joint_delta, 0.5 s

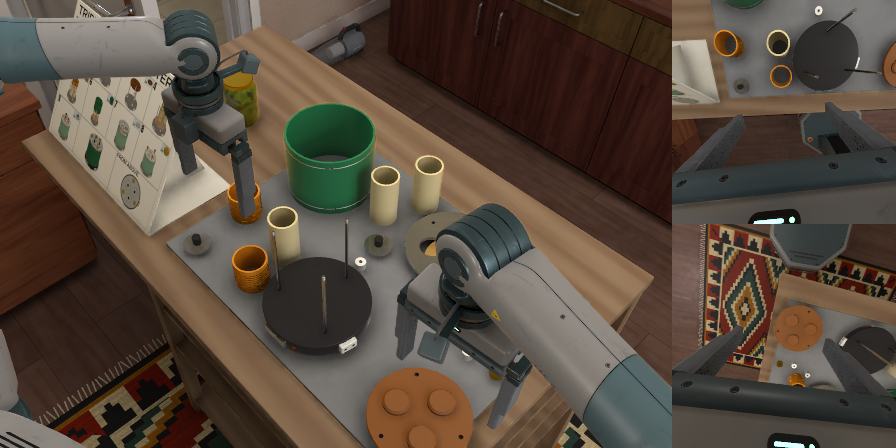R joints 117 31 -85 106 -63 101 -101, 508 -120 301, 0 0 -100, 0 100 0, 128. L joints -28 136 37 101 128 -83 34, 541 354 300, 0 0 -100, 0 -100 0, 128. Torso joints 653. Base. Camera 116 -295 1056, 49 45 -75, 67 -74 -1

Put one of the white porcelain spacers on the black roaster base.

B535599538
